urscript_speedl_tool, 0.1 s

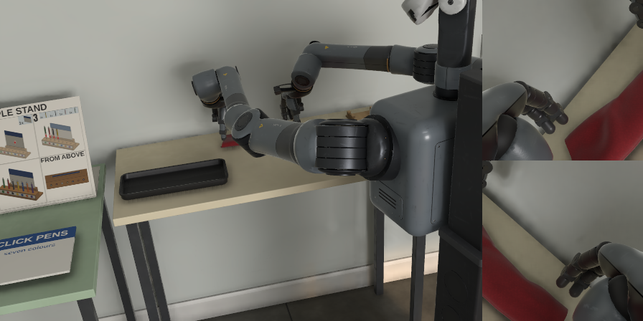R 77 771 1653, 0 100 0, -26 0 97, 62, tips 17 7 123, 27 86 125, 6 86 124, -13 40 67. L -132 770 1638, 0 100 1, -14 1 -99, 72, tips 17 -2 124, 28 -90 125, 6 -91 125, -13 -40 67. Base. Camera 1622, -5 48 88, 99 11 0

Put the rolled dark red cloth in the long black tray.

speedl(in_tool([0.001, 0.001, -0.003, 0.00, 0.00, 0.00]), a=5) # right
rq_move(90) # right
set_thumb([0.000, 0.000, 0.000]) # right
set_index([0.000, 0.000, 0.000]) # right
set_middle([0.000, 0.000, 0.000]) # right
set_ring([0.000, 0.000, 0.000]) # right
speedl(in_tool([0.000, -0.007, 0.007, 0.00, 0.00, 0.00]), a=5) # left
rq_move(65) # left
set_thumb([0.000, 0.000, 0.000]) # left
set_index([0.000, 0.000, 0.000]) # left
set_middle([0.000, 0.000, 0.000]) # left
set_ring([0.000, 0.000, 0.000]) # left
set_base([0.000, 0.000, 0.00])
